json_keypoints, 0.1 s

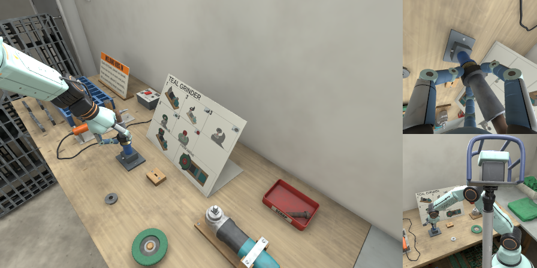R 486 353 129, 41 -4 -91, 90 -9 42, 41, tips 0 -21 142, 28 15 145, -29 17 146. Base. Camera 277 -270 664, 54 53 -66, 71 -70 1
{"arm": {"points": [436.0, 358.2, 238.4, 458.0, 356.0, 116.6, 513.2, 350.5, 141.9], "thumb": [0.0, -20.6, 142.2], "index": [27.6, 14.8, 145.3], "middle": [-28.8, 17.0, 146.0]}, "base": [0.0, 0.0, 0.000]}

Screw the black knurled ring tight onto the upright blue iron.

{"arm": {"points": [440.2, 380.1, 238.2, 466.2, 366.2, 119.6, 502.8, 345.8, 139.0], "thumb": [0.0, -3.9, 133.9], "index": [-13.8, -0.8, 119.3], "middle": [10.5, -5.3, 119.8]}, "base": [0.0, -0.1, 0.000]}
